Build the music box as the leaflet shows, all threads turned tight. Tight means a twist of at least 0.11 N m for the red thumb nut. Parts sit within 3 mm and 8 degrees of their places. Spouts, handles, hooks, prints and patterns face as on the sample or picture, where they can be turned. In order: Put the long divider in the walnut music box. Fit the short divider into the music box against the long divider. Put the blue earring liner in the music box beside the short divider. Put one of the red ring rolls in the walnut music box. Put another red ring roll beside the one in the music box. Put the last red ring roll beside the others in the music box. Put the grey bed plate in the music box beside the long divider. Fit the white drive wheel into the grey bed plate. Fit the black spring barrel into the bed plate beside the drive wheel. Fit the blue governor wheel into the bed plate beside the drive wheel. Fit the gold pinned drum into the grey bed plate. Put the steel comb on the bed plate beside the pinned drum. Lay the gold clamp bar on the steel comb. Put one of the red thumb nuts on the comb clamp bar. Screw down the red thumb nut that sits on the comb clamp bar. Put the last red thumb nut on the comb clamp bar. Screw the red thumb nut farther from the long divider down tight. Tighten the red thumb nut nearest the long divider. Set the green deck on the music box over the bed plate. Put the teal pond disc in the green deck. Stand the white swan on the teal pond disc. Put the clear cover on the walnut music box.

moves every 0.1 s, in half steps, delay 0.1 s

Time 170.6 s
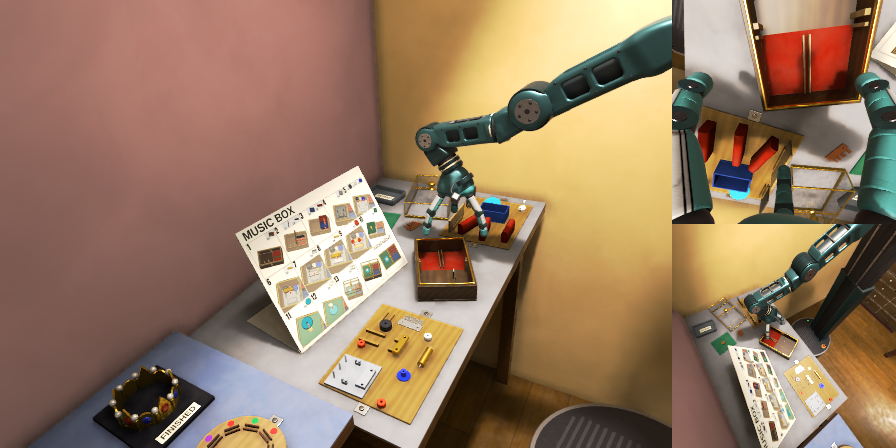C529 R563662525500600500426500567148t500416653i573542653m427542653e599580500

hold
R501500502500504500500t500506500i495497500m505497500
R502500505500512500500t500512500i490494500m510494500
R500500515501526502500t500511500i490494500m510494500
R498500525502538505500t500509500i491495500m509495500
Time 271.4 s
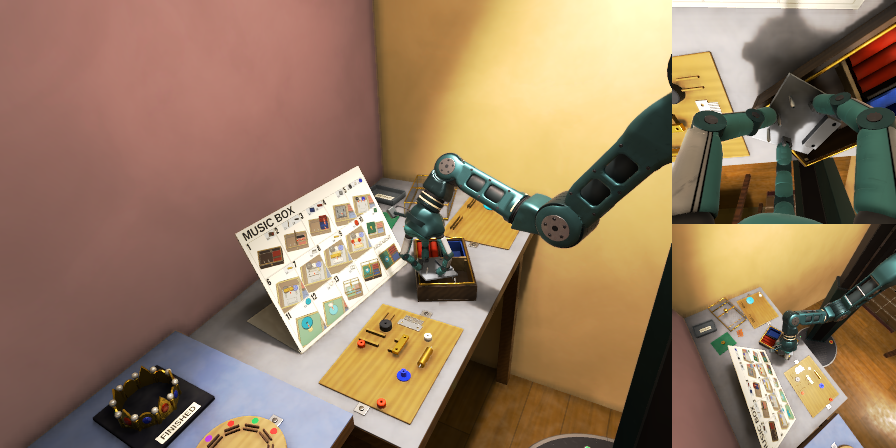C529 R538667488499600499598501522050t500482648i536521652m465520653e599619443

R518502519502550499500
R514502514502536499500
R510502509500524500500
hold
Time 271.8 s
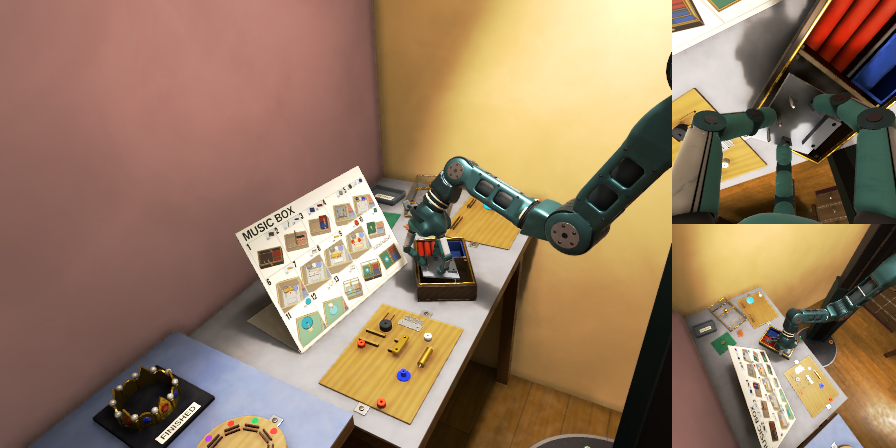C529 R541668491499600499600501493050t500482648i536521652m465520653e601621440

R500498500501502497500
R499498498501500497500
hold
hold
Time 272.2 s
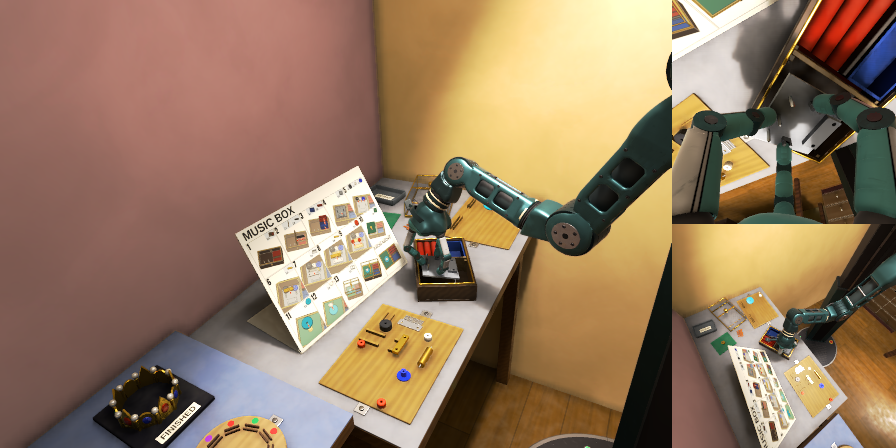C529 R541668491500600499600500492050t500482648i536521652m465520653e601621440

R503498501499500498500
R505500502
R507504502
R507508502499500498500
R504510500
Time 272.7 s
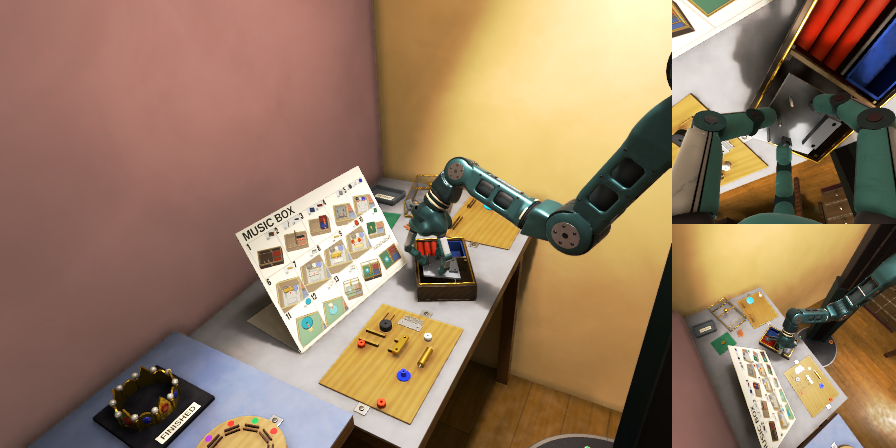C529 R542669491501600499600499492050t500482648i536521652m465520653e601621440

R503510501
R502508499
hold
hold
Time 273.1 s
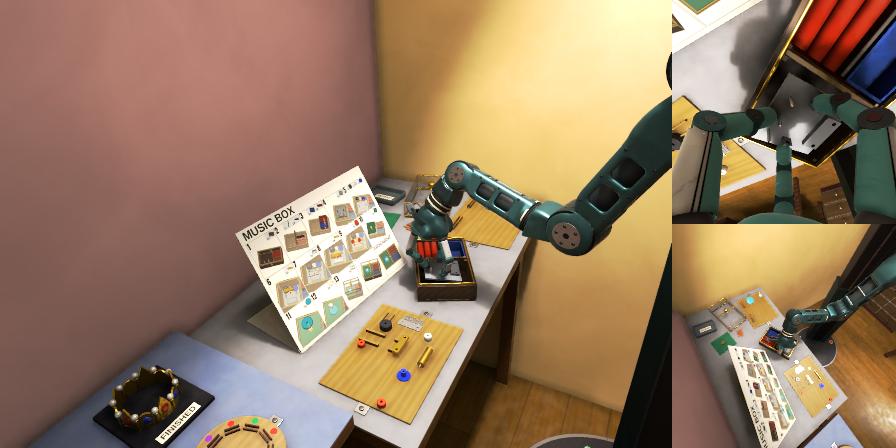C529 R543671492501600499600499492050t500482648i536521652m465520653e602621440

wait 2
R498500501502502499500
R498506501
R497512499
R498512501
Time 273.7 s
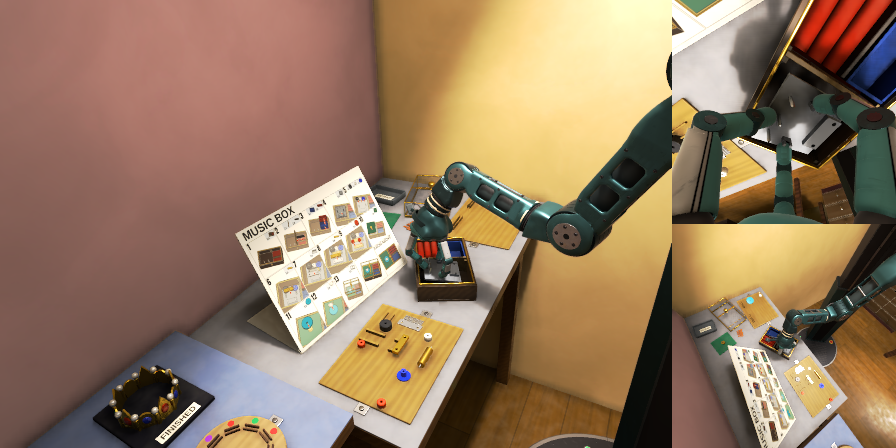C529 R542672492501600500600499491050t500482648i536521652m465520653e602621440

R500510500
R500506500
hold
hold
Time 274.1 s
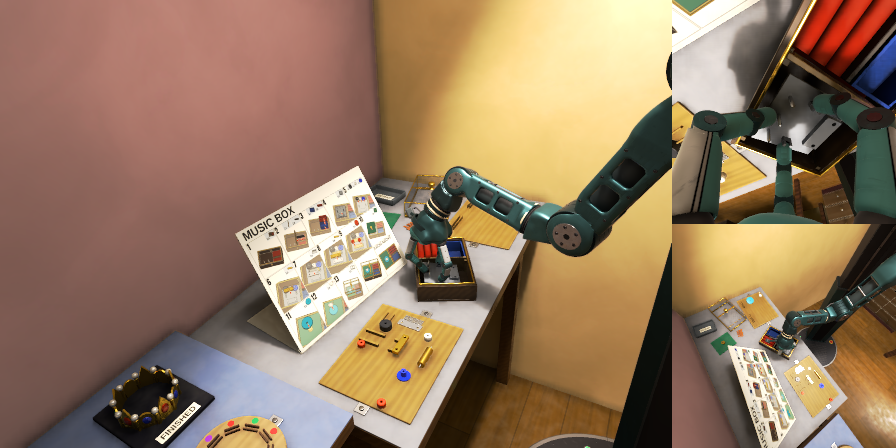C529 R542674492501600500600499491050t500482648i536521652m465520653e602621440

hold
R502498499501500508500
R502502499502500516500
R502506499503500526500
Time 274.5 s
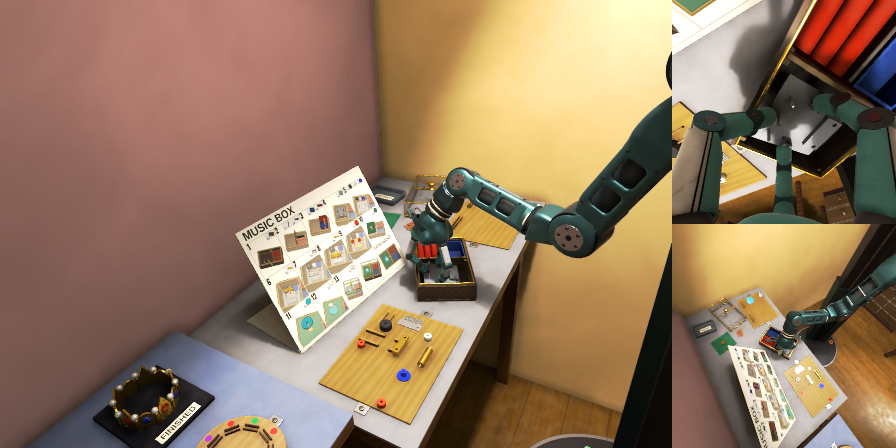C529 R542675492496600500600504491050t500482648i536521652m465520653e604622439

R504510499503500531500
R504510499502500529500
R504510499502500523500
R501510497
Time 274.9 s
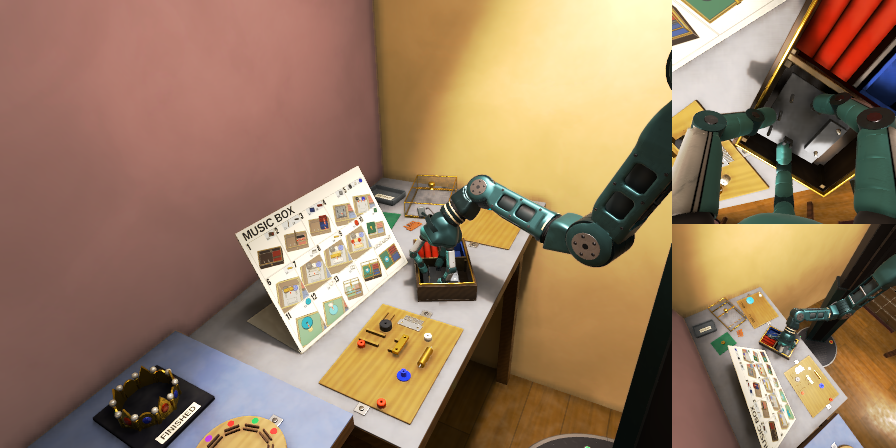C529 R542676492476597502597525492050t500482648i536521652m465520653e610625434

R501512497
R499512498498500501500
hold
hold
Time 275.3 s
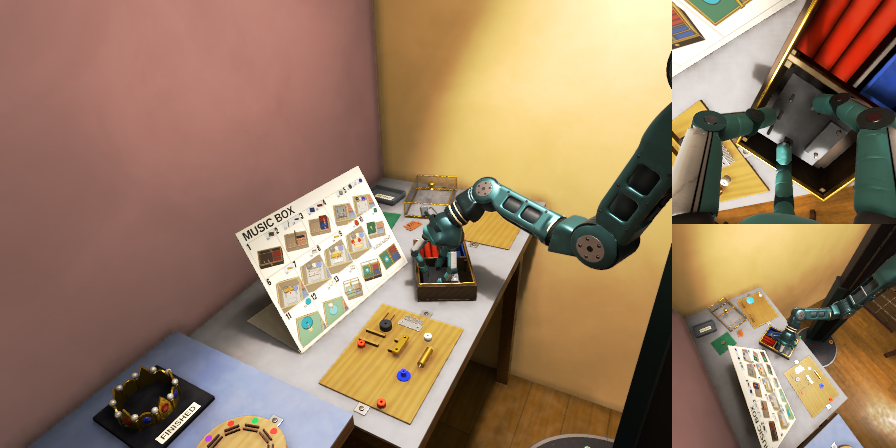C529 R542676492474597503596526492050t500482648i536521652m465520653e611625434

hold
Ri500500499m499501499
Ri507504500m493504500
hold
Ri508504500m492504500
